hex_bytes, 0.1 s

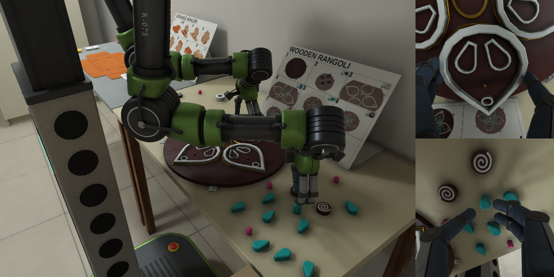R 203 533 577, 0 100 0, 6 0 -100, 25, tips 0 -22 145, 12 20 146, -12 21 147. L 110 533 958, 0 100 1, -39 -1 92, 119, tips 0 67 146, 12 -70 146, -12 -68 147. Base. Camera 598, -2 53 85, 100 5 0

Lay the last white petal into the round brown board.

800800800800800800CC88008008008008008008008008007FF7F480D8008008002CE800800800800800800800800800800800800
